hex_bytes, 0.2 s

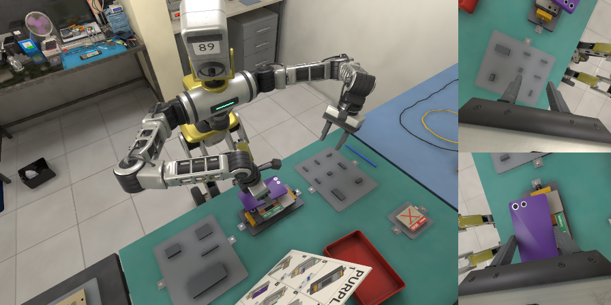R 63 690 406, 34 93 16, 42 0 -91, 74. L 307 623 551, -23 95 -20, -66 0 75, 50. Base. Camera 763, -5 76 64, 100 7 0

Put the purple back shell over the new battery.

81E7D687585B80C71C6178008008008008008008B1800800800
